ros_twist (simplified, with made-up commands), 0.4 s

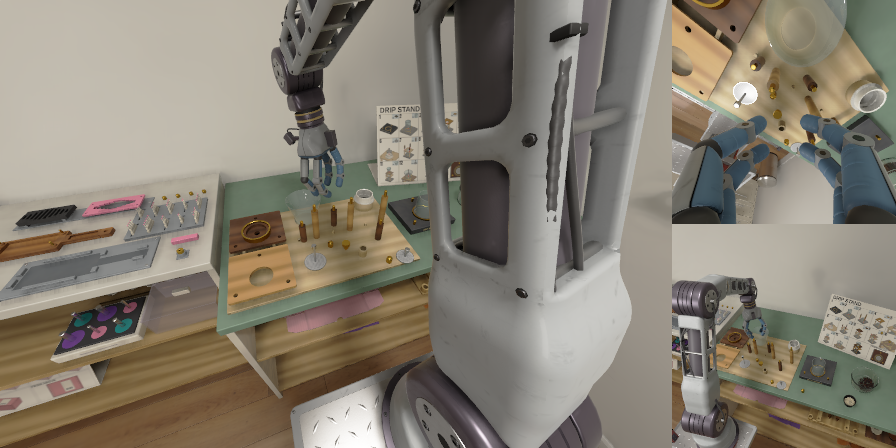R 782 35 998, -17 -16 -97, 66 -75 1, 37, tips 18 -26 146, 18 26 146, -18 26 147, -18 -26 146. Head -18 43. Camera 315 164 1313, 70 -23 -68, -31 -95 0

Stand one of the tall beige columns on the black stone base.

twist: {linear: {x: 0.001, y: 0.052, z: -0.043}, angular: {x: -0.02, y: 0.02, z: -0.06}}
gripper: {position: 0.036}
thumb: {thumb_x: 0.000, thumb_y: 0.000, thumb_z: 0.000}
index: {index_x: 0.000, index_y: 0.000, index_z: 0.000}
middle: {middle_x: 0.000, middle_y: 0.000, middle_z: 0.000}
ring: {ring_x: 0.000, ring_y: 0.000, ring_z: 0.000}
head: {pan: 0.00, tilt: 0.00}
